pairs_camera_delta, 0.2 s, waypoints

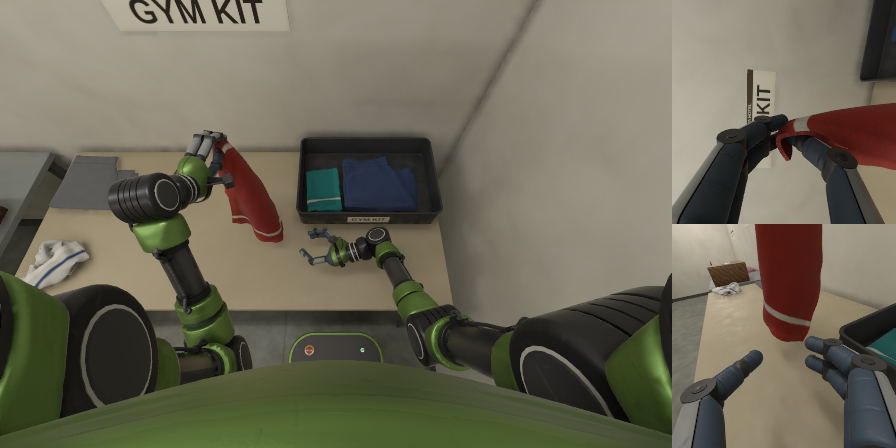R -90 64 940, -86 -23 45, 42 -81 40, 46, tips 0 -32 145, 12 31 147, -12 31 147. L -263 -184 632, 17 -82 55, -2 55 83, 0, tips 0 7 145, 12 -4 146, -12 -5 147. Base. Head 0 64. Camera 1028, 0 -44 -90

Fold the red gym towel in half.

R: position x=+2 y=+0 z=+0 grip=-1 thumb thumb_x=+0 thumb_y=+0 thumb_z=+0 index index_x=+0 index_y=+0 index_z=+0 middle middle_x=+0 middle_y=+0 middle_z=+0 | L: position x=+2 y=+0 z=-1 grip=+1 thumb thumb_x=+0 thumb_y=-31 thumb_z=-20 index index_x=+0 index_y=+24 index_z=-14 middle middle_x=+0 middle_y=+27 middle_z=-15 | base forward=+1 left=+7 turn_left=+0.0
